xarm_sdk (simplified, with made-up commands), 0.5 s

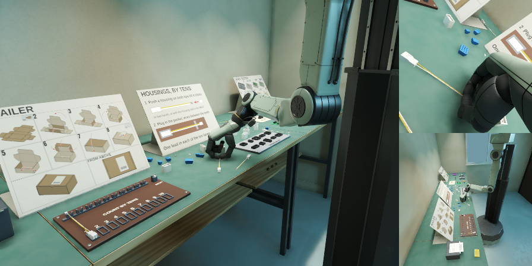R 275 -344 777, 2 0 -100, 98 -18 2, 0, tips 22 48 128, 25 64 130, 8 52 89, -14 48 79. Base. Camera 427 632 1157, -7 -96 -26, -100 8 -2
arm.set_servo_cartesian([274.7, -343.8, 776.6, 178.8, -0.1, 79.7])
arm.set_gripper_position(0)
arm.move_thumb(22.3, 48.5, 127.9)
arm.move_index(25.1, 64.4, 129.5)
arm.move_middle(7.9, 52.4, 88.6)
arm.move_ring(-13.6, 48.5, 79.2)
base.move(0.0, 0.0, 0.0)

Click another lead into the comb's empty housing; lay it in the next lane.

arm.set_servo_cartesian([273.6, -343.3, 773.8, 179.0, -0.1, 79.8])
arm.move_thumb(24.2, 59.1, 122.2)
arm.move_index(27.1, 54.5, 124.1)
arm.move_middle(8.0, 51.9, 80.7)
arm.move_ring(-13.5, 49.0, 72.1)
